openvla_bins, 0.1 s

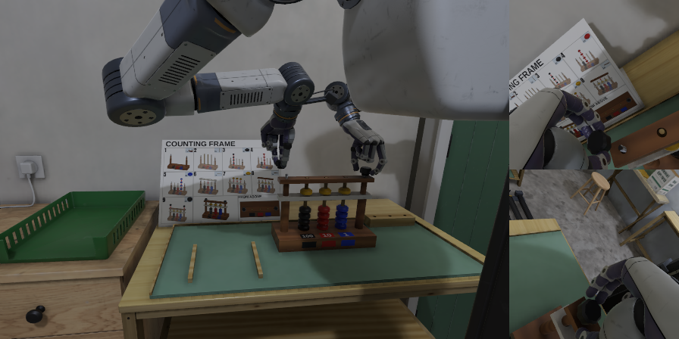R 313 -3 777, -3 97 24, 65 20 -73, 38, tips 15 20 124, 24 73 125, 6 73 125, -10 40 66, -22 39 59. L 73 -23 745, -2 97 25, 22 25 -94, 22, tips 16 -29 124, 24 -66 125, 6 -66 125, -10 -43 56, -22 -42 51. Base. Camera 411, 2 -97 -25

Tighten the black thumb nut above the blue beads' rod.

128 128 128 128 124 127 101 128 128 128 128 128 128 128 128 128 128 128 128 128 128 128 129 129 128 128 128 128 19 128 128 128 128 128 128 128 128 128 128 128 128 128 128 128 128 128 128
